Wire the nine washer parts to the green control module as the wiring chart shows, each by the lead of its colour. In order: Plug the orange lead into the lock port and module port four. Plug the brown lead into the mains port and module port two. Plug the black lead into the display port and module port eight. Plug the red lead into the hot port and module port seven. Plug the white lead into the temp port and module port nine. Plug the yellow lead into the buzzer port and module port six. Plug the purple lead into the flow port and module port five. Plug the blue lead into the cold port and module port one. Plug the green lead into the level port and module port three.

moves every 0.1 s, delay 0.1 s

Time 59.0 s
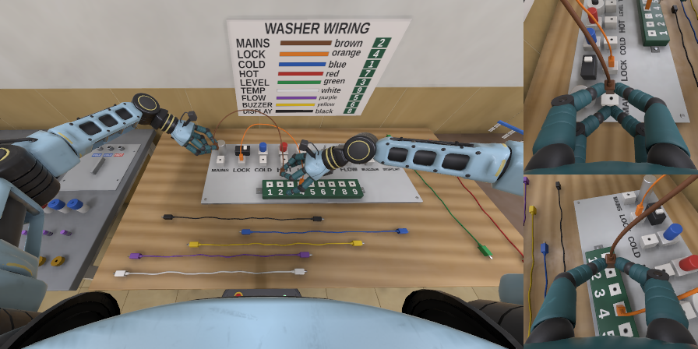C554 R522613332433572518524498597007t518488630i519512630m481553632r481441630e615547276 L455613362569572502500503400007t519510630i519487630m481495629r481505630e398557288

hold
hold
hold
R499499499
hold
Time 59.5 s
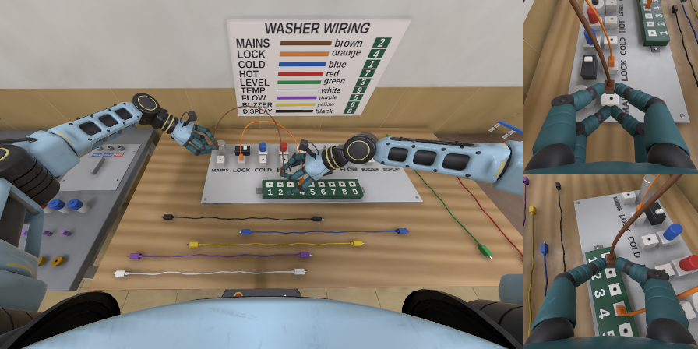C554 R522613332433572518524498597007t518488630i519512630m481553632r481441630e615547276 L455613362569572502501503400007t519510630i519487630m481495629r481505630e398557288

hold
R500499499
hold
hold
hold
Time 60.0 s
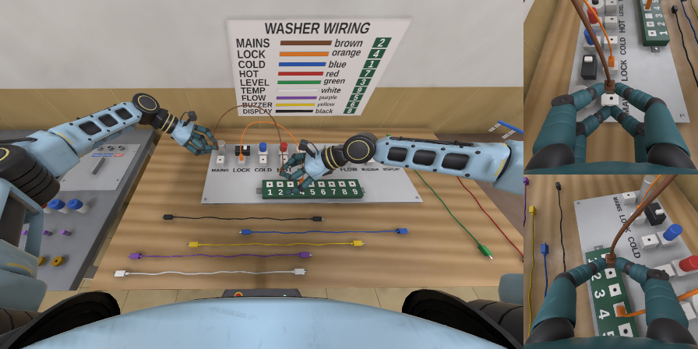C554 R522613332433572518524498597007t518488630i519512630m481553632r481441630e615547276 L455613362569572502501503400007t519510630i519487630m481495629r481505630e398557288

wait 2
R500509499501500500500 L500508498
R501518499 L500518498
R501525499501500501500 L500525498501500501500
R501527499 L500526499
R501523499 L500522499
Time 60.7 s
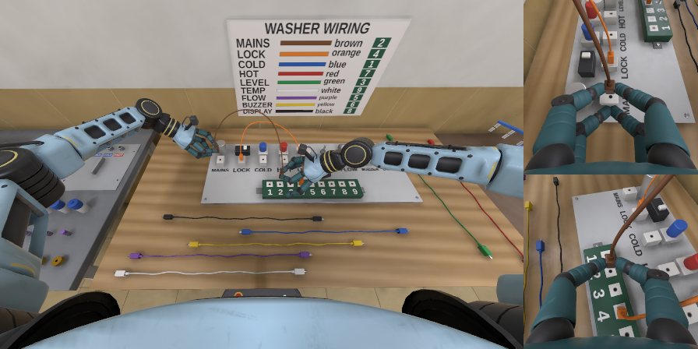C554 R522619332432571518524498597007t518488630i519512630m481553632r481441630e614550277 L455619362569572503500503400007t519510630i519487630m481495629r481505630e399561288

R500518498 L501517499
R500512499 L501513498
R500509499 L501509498e504502504
R500507499e497501504 L500507499
R500505499 L500505499
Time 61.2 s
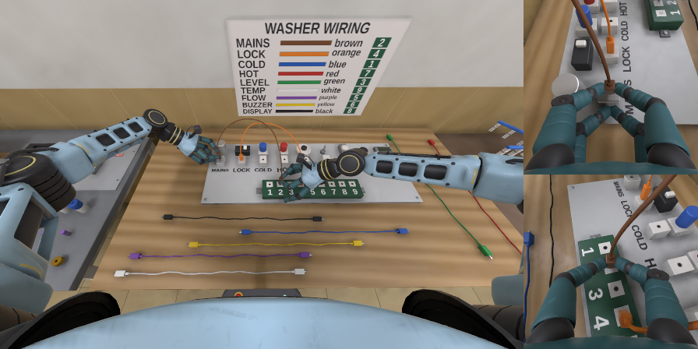C554 R522626332432571518524498597007t518488630i519512630m481553632r481441630e613553278 L455626362569572503500504400007t519510630i519487630m481495629r481505630e400562289

R500505499 L500505499
R499506499 L500507499
R499508499 L500508498
R499509499 L501510498
R499511500 L501511499
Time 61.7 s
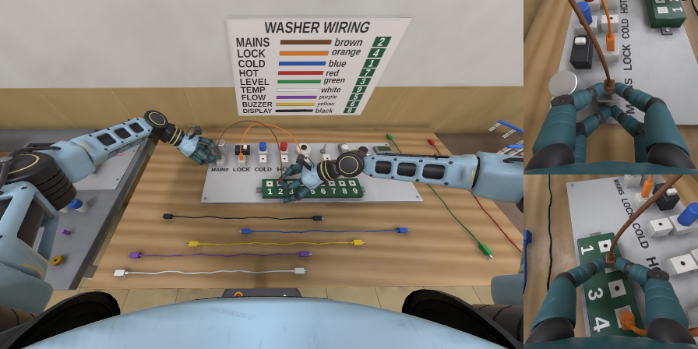C554 R522627333432571519524497597007t518488630i519512630m481553632r481441630e612553280 L455627363569572504501504400007t519510630i519487630m481495629r481505630e401563290

R499511500 L501512499
R499511500
R499507499
R499504499 L501504499
R499501499 L500501499
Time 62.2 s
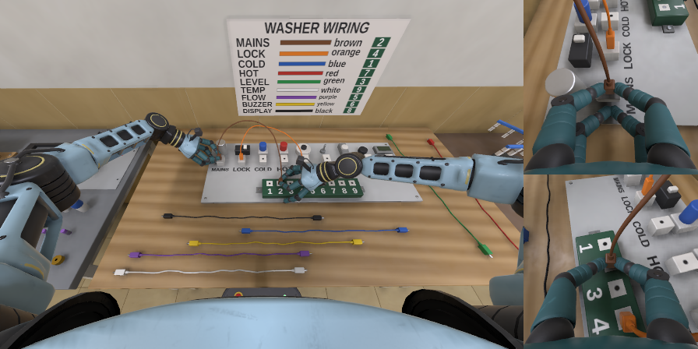C554 R522628333431570519524497597007t519488630i519512630m481553632r481441630e612554280 L455628363570572504501505400007t520510629i519487630m481495629r481505630e401564291

hold
R500501499
hold
hold
R500502499500500499500
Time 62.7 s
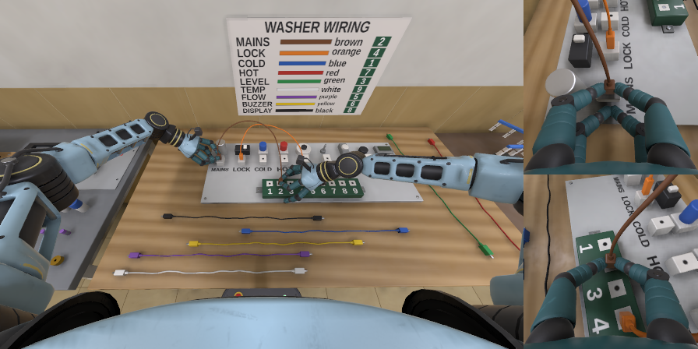C554 R522628333432571519524497597007t519488630i519512630m481553632r481441630e612553279 L455628363569572503501504400007t519510630i519487630m481495629r481505630e401563290

hold
hold
hold
hold
R500500499t500480501i500513500m500488498r500518500 L500500499t499489495i500519491m500517490r500483490
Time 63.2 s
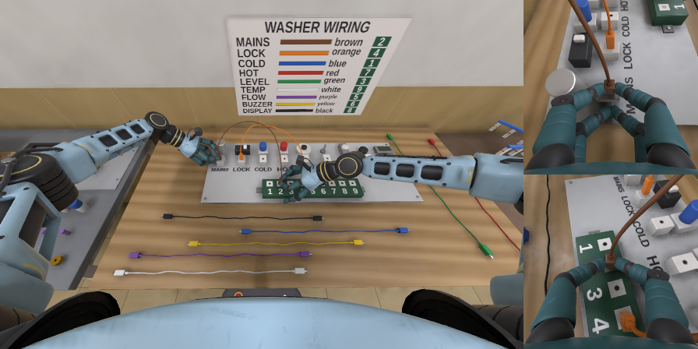C554 R522628332432571519524497597007t519488630i519512630m481553632r481441630e612553279 L455628362569572503501504400007t519510630i519487630m481495629r481505630e401563290

R500499499500500500500t500455500i500548498m500496499r500510501 L500499499500500500500t501500500i500500501m500501500r500501500
R500498499t500451497i500555495 L500498499t500502500i500498500m500498500r500502500
R500495499t500475498i500534498 L501497498t500503500i500496500m500496500r500504500
R500491499500499497500t500499500i500506500r500501500 L501492498500500503500t499505500i500495499m500491500r500509500
R501486499499498492500t500508502i500492502r500502500 L499485499500500508500t499506501i500494500m500491501
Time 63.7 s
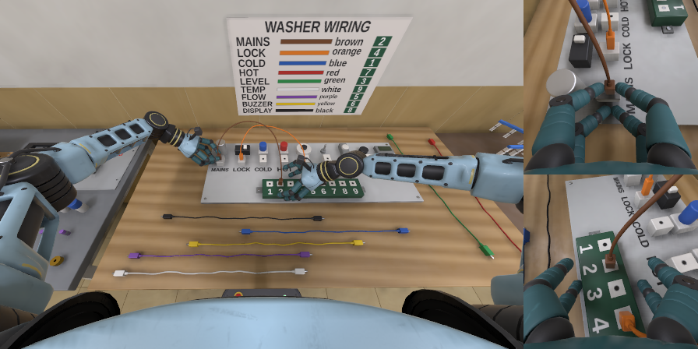C554 R522626332433571519524497597096t519445630i519557629m481548631r481450631e613552279 L455627362569573503501504400016t519514630i519483631m481490630r481510630e400562289

R503477499497495483500i500492502 L496477499499500517500t499503501i500498501m500492501r500508501
R506470500496493475500 L494470498499500525500i500501501e503461508
R510466502496491469500e474456520 L491466498498499531500
R513465502495490465500e467453521 L488465499498499534500
R516463502495490462500 L485463499498499536500m500499500
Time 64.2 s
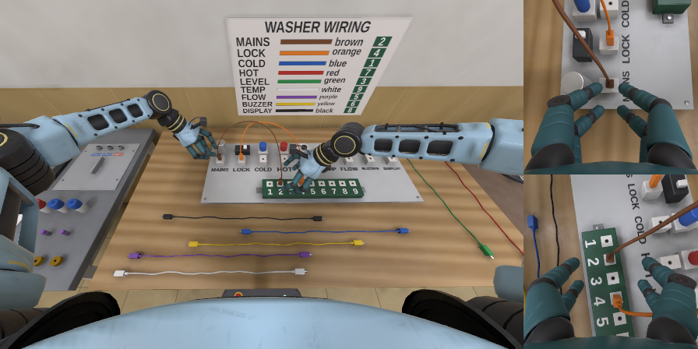C554 R526615332460591509512496599082t519451631i519550631m481549631r481452631e605537285 L451616362539592502500502400020t518517631i519482631m481483631r481517631e401547291

R518460502495490462500 L482460499498499536500
R523452501496492469500 L477452495498499530500t500501500
R526446500497494478500 L474446489499499521500
R522445499498497488500e497476490 L479445477499500512500
R514448498e499480490 L486448466
